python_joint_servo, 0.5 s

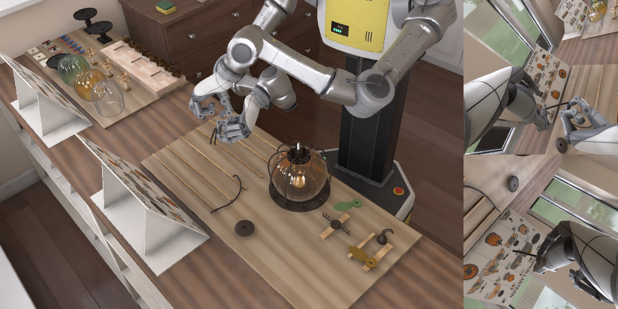R joints 44 25 -55 110 -19 -89 -17, 694 -123 1035, 67 -70 -24, 68 71 -18, 0, tips 18 43 122, 20 57 124, 7 49 68, -11 47 60. L joints 77 17 -41 81 58 -85 15, 723 -95 1129, 2 4 -100, -62 78 2, 21, tips 15 -24 122, 17 -77 124, 6 -47 81, -11 -44 71. Torso joints 737. Base. Camera 1386 620 1903, -51 -51 -69, -63 77 -10
right.servo_j([0.769, 0.438, -0.954, 1.911, -0.331, -1.553, -0.300])
right.gripper.move(0.000)
right.move_thumb(0.018, 0.043, 0.122)
right.move_index(0.020, 0.057, 0.124)
right.move_middle(0.007, 0.049, 0.068)
right.move_ring(-0.011, 0.047, 0.060)
left.servo_j([1.350, 0.289, -0.708, 1.421, 1.011, -1.480, 0.256])
left.gripper.move(0.021)
left.move_thumb(0.015, -0.024, 0.122)
left.move_index(0.017, -0.077, 0.124)
left.move_middle(0.006, -0.047, 0.081)
left.move_ring(-0.011, -0.044, 0.071)
torso.move(0.737)
base.move(0.000, 0.000, 0.000)

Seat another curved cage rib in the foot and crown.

right.servo_j([0.743, 0.486, -0.907, 1.989, -0.218, -1.470, -0.328])
right.move_thumb(0.017, 0.052, 0.118)
right.move_index(0.021, 0.049, 0.120)
right.move_ring(-0.011, 0.046, 0.061)
left.servo_j([1.302, 0.291, -0.721, 1.440, 0.986, -1.445, 0.245])
left.gripper.move(0.008)
left.move_thumb(0.017, -0.033, 0.122)
left.move_index(0.018, -0.067, 0.124)
left.move_middle(0.006, -0.047, 0.080)
